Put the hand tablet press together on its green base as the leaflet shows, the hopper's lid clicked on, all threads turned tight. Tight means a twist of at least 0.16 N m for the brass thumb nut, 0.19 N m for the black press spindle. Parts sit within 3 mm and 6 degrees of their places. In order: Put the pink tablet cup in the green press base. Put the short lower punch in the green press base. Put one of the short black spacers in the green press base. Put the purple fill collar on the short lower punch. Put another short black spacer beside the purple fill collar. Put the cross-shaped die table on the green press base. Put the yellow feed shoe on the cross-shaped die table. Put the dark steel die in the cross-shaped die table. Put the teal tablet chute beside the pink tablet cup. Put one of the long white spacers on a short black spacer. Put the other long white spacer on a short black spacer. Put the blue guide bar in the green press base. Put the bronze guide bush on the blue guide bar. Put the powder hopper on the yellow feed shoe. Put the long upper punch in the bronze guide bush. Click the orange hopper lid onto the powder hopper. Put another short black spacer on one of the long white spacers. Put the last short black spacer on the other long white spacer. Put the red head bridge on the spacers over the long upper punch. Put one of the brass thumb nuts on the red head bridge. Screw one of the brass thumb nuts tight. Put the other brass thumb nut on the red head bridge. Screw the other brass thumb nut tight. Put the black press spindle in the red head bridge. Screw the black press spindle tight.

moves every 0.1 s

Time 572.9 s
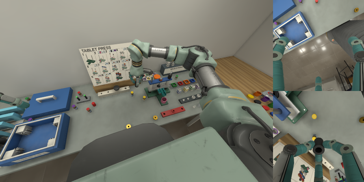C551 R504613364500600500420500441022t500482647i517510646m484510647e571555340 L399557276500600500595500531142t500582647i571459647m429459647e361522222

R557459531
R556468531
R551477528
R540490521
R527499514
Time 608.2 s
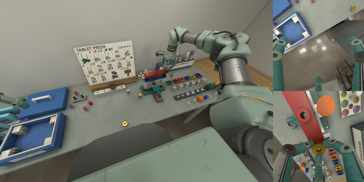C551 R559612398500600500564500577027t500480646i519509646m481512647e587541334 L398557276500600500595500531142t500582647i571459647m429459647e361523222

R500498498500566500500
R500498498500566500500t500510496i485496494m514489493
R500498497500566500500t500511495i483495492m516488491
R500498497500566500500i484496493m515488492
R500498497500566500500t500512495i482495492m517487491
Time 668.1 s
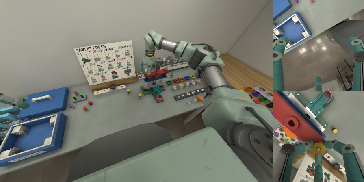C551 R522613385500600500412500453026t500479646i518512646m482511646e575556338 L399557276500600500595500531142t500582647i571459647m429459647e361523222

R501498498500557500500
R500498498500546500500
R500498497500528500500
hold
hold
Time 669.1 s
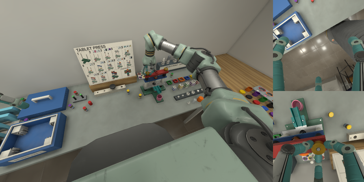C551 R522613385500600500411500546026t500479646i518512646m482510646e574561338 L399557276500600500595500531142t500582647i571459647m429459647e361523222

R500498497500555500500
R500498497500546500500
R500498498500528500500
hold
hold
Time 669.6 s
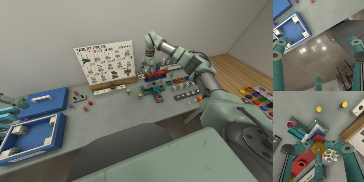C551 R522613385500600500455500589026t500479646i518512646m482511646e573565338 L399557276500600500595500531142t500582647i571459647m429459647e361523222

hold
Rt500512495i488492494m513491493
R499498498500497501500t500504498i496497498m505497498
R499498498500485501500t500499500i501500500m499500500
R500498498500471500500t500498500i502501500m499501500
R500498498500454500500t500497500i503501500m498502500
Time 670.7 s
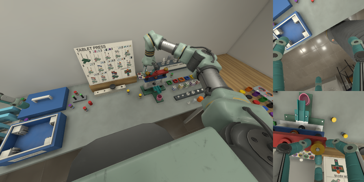C551 R521613385500600500400500497041t500471647i523515647m475514647e574558338 L399557276500600500595500531142t500582647i571459647m429459647e361523222

R501498499500436500500i501500500
R501499499500436500500
R501499499500436500500
R501499499500437501500
R501499499500437500500
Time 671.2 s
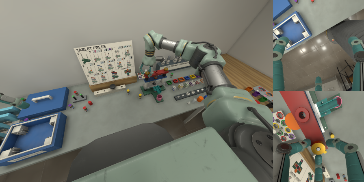C551 R522613385500600500452500412041t500471647i524515647m475515647e575553339 L399557276500600500595500531142t500582647i571459647m429459647e361523222

R501498499500436500500
R501498498500436500500
R501498499500436501500
R501499498500436501500
R501499499500436501500
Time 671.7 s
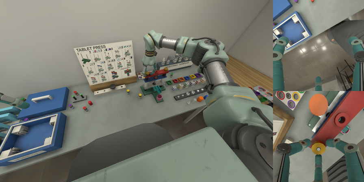C551 R522613385500600500551500414041t500471647i524515647m475515647e575548339 L399557276500600500595500531142t500582647i571459647m429459647e361523222

R501499499500436500500
R501499499500436500500t500504500i497497500m504498500e494497502
R500498499500436500500t500505500i496497500m505497500
R501499498500438500500t500505500i496497500
R501498499500446501500t500505500i496497500m505497500
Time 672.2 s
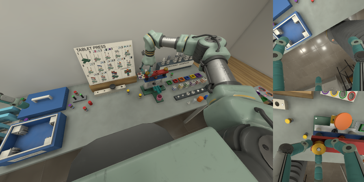C551 R522613385501600500600499499033t500476647i521512647m479512647e574545339 L399557276500600500595500531142t500582647i571459647m429459647e361523222

R501498499500456501500t500505500i495497500m505497500
R501499499500474500500t500505500i500500499m505497500
R501499499500491500500t500505498i493495497m508497497
R501499499500511500500t500510495i486491492m515494492
R501499499500528500500i485490493m515494492
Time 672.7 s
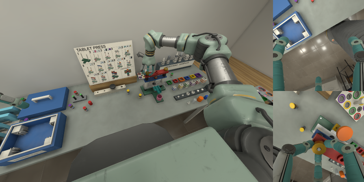C551 R522613385500600500594500534027t500479647i520511647m481510647e574544339 L399557276500600500595500531142t500582647i571459647m429459647e361523222

R501499499501545500500
R500499499501556500500t500510495i484492492m514493492
R501498499500562500500t500512494i482491491m516492491
R501498499500564500500
R501498499500564500500i481491491
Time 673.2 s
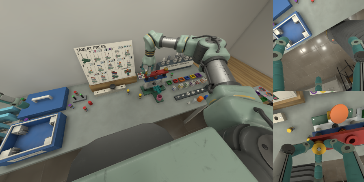C551 R521613385500600500587500450026t500479646i520511646m482510646e575547339 L399557276500600500595500531142t500582647i571459647m429459647e361523222

R501498499500564500500
R501498499500564500500
R501498498500565500500
R501498498500564500500
R501498498500564500500e496513501
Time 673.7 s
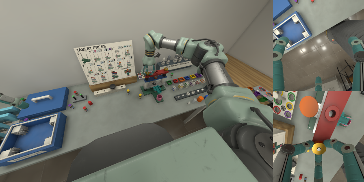C551 R521613385500600500511500401026t500479646i520510646m482510646e575550338 L399557276500600500595500531142t500582647i571459647m429459647e361523222

R501498498500564500500t500514494i479491490m518492491
R501498497500565500500
R501498497500565500500i476495489m514487491
R500498497500564500500i477501491m513482491
R499498498500564500500i476506491m510477490
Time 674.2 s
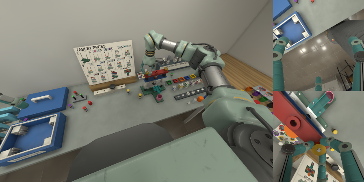C551 R522613385500600500415500448026t500480646i520499645m489520645e575555338 L399556276500600500595500531142t500582647i571459647m429459647e360522222

R498498498500563500500i477511492m507472490
R497497500500556500500i480515494m505469490
R498497502500545500500
R500497505501528500500t501515492i485511495
Rt501516492i491504497m501472492
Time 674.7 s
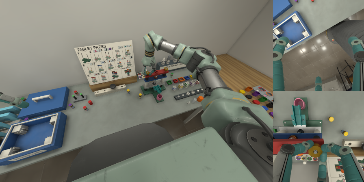C551 R521613385500600499403501524020t500478646i508511643m494517643e575560339 L399557277500600500595500531142t500582647i571459647m429459647e361522223

Rt501516493i494499498m498474494
Rt501517493i494488495m496475495
Rt501517492i495490495
Rt501513495i495494497m498483497
Rt500505498i498499499m500496499
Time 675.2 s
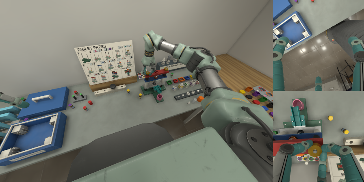C551 R521613385500600498404501527021t500476647i509511643m495517643e574560339 L399557276500600500595500531142t500582647i571459647m429459647e361522223

Rt500499500i500502500m499501500
Rt500498500i501502500m497501500
Rt500497500i502501500m495500501
Rt500496500i502501500m494500501
R503499500501497500500t500492500i511503501m484502502
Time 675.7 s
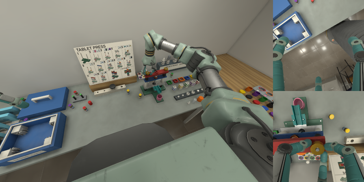C551 R521613385500600499404500528032t500472647i515516645m491521644e574559338 L399557276500600500595500531142t500582647i571459647m429459647e361522222

R502499499501480500500t500495500i513503501m479498502
R501499498500462500500i514503501m483497502
R501498499500450500500i507499501m492496501
R501498499500448500500t500501500i502498501
R501498499500456500500
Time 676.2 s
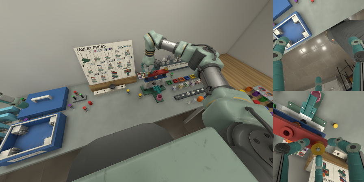C551 R522613385500600500406500465048t500468647i528517646m473517646e575556339 L399557276500600500595500531142t500582647i571459647m429459647e361522222

R500499499500467500500
R500499499500481500500
R501499499
hold
Rt500505500i497498500m502498501
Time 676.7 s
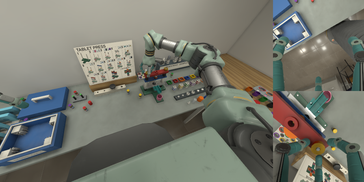C551 R522613385501600500417500444047t500469647i527516647m473516646e575554339 L399557276500600500595500531142t500582647i571459647m429459647e361522222

Rt500506500i496497500m503497501
Rt500506500i496497500m503497500
Rt500506500i496497500m505497500
Rt500506500i496498500m505497500
Rt500501500i496498500
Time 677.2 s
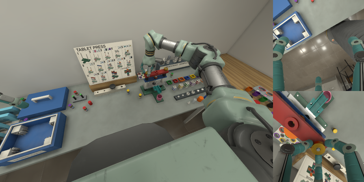C551 R522613385501600500417500444032t500477648i521512647m479512647e575555339 L399557276500600500595500531142t500582647i571459647m429459647e361522222

Ri496498500m505497500
Rt500499499i496498500m505497500
Ri495497500m501500499
Rt500506498i495498498m506497497
Rt500513496i489494494m513493494
Rt500514495i487493493m515492493
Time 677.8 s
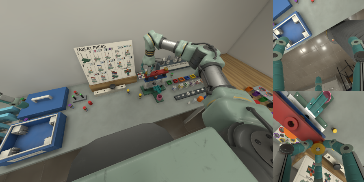C551 R522613385501600500417500444028t500477647i518510647m481510647e575555339 L399557276500600500595500531142t500582647i571459647m429459647e361522222

hold
R500498498
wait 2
R500498498500510501500t500514494i484491491m517491491
R500498498500522500500t500516493i483490490m519490490
R500498498500535500500i481490490m519489490
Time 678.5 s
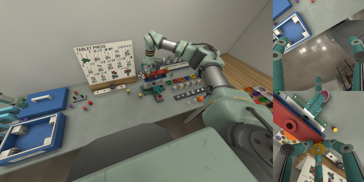C551 R522613385500600500411500454027t500478647i519509646m482512646e575555338 L399556276500600500595500531142t500582647i571459647m429459647e361522222

R500498498500542500500i481492490m518487490
R500498498500541500500t500514494i481495491m514486491
R500498499500534500500t500515493i478498490m514482490
R500498499500521500500i477501490m512479489
Ri476504491m511477490
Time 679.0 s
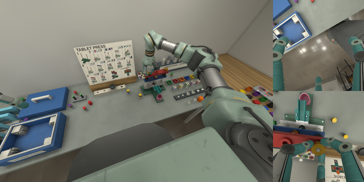C551 R522613385500600500400500508026t500479646i521501645m487517646e574558338 L399556276500600500595500531142t500582647i571459647m429459647e361522222

Ri475506491m509475490
Ri475507491m508473490
Ri475508491
Rt500511495i481504493m509480492
Rt500504498i494501498m503494498
Rt500499500i501500500m499500500
Rt500498500i502502500m498501500
R500497499t500500499i500502500m499500500
R500491498t500499500i500502500m498500500
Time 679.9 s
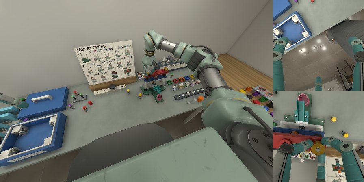C551 R521613385500600500401500510031t500476646i523502645m486519646e574558338 L399557276500600500595500531142t500582647i571459647m429459647e361522222

R501485498500499500500t500497500i502503500m496502500
R501483499500496500500t500487500i512511501m486503501
R501485499500493500500t500495500i503509501m493498501
R501488499500490500500t500491500i507511501m488500501
R501488499500488500500t500498500i501507500m493499500
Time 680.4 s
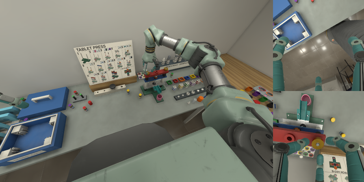C551 R521607385500600500400500502048t500467647i529512647m475518647e574554339 L399557276500600500595500531142t500582647i571459647m429459647e361522222

R501489500500487500500t500491500i508508500m489503500
R501489501500487500500t500494500
R500489502500487500500i505504500m494502500
R500490504500487500500
R500492506500488500500
